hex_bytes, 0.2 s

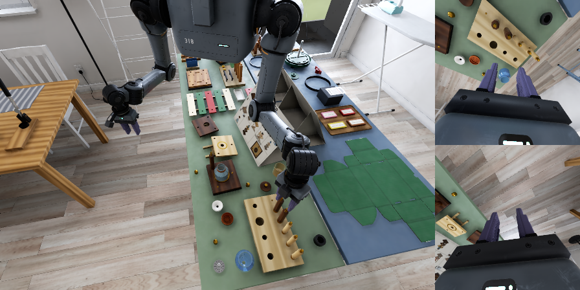R -428 693 651, 0 100 0, -99 0 13, 38. L 215 679 284, -2 99 -13, 59 -9 -81, 42. Base. Camera 974, -3 78 62, 100 3 0

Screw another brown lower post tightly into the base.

800800800800800800982A076CF9A38A58AD7588CD800800800
